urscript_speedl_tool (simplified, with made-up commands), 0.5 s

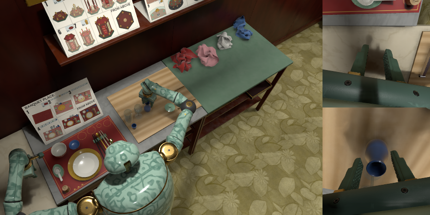R -42 1540 1006, -1 100 1, 89 2 -46, 53. L -640 1433 476, 0 100 -1, 36 -1 -93, 29. Base. Camera 1627, 3 84 54, 100 -3 0

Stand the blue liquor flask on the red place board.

right: speedl(in_tool([0.000, 0.000, -0.024, 0.00, 0.00, 0.00]), a=5)
right: rq_move(214)
left: speedl(in_tool([0.000, 0.000, 0.000, 0.00, 0.00, 0.00]), a=5)
left: rq_move(188)
set_base([0.000, 0.000, 0.000])
